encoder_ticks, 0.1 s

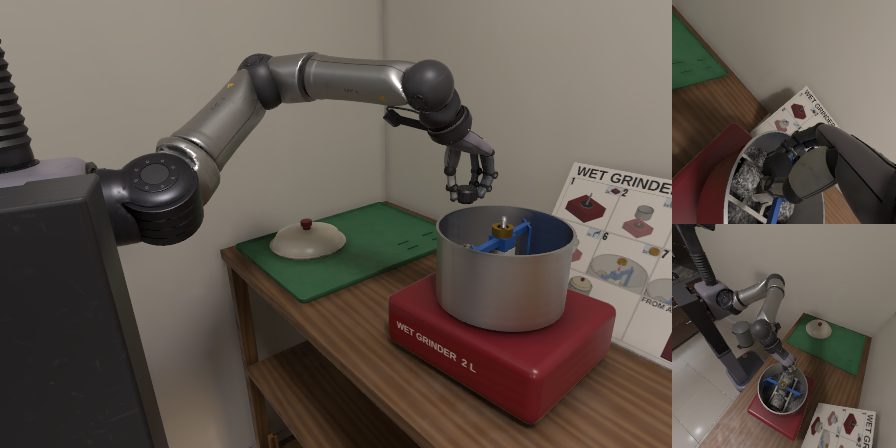R joints 123 35 -114 105 99 -74 -73, 54 -623 285, 1 1 -100, 22 -98 -1, 30, tips 13 17 104, 18 59 105, 4 60 106, -10 53 102. Torso joints 821. Base. Camera -568 -209 532, 89 -27 -38, -31 -95 -6
3446,2448,754,3242,3174,1204,1213,30,13,17,104,18,59,105,4,60,106,-10,53,102,821,0,0,2048

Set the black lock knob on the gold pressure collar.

3443,2526,733,3171,3168,1264,1351,15,13,42,97,18,46,102,4,51,103,-10,51,101,820,0,0,2048
